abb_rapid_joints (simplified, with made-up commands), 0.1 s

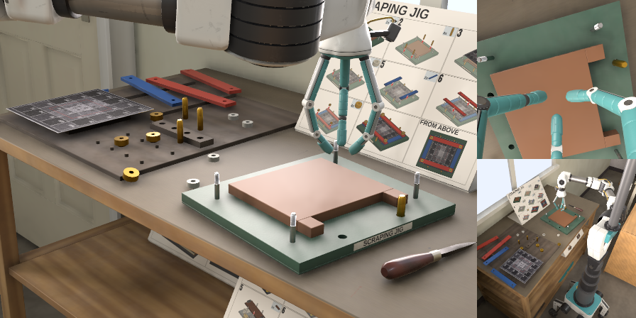R joints 81 56 -76 85 -97 94 -17, 571 -312 103, 1 0 -100, -71 -71 0, 29, tips 0 -21 199, 18 11 200, -18 11 200. Torso joints 372. Base. Camera -222 -1118 508, 55 75 -36, 81 -59 0
MoveAbsJ [81.2,55.6,-76.2,84.6,-97.1,94.3,-17.0], v10, fine, tool0;
g_MoveTo 29.4;
Set_thumb [0.0,-21.1,199.5];
Set_index [18.2,10.7,199.7];
Set_middle [-18.0,11.0,199.8];
Set_torso [371.5];
Set_base [0.0,0.0,0.0];

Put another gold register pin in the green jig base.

MoveAbsJ [80.9,50.1,-76.3,88.9,-97.2,95.3,-7.4], v400, fine, tool0;
g_MoveTo 29.6;
Set_thumb [0.0,-21.2,199.5];
Set_index [17.7,11.1,199.6];
Set_middle [-18.1,11.0,199.8];
Set_base [0.0,-0.1,0.0];
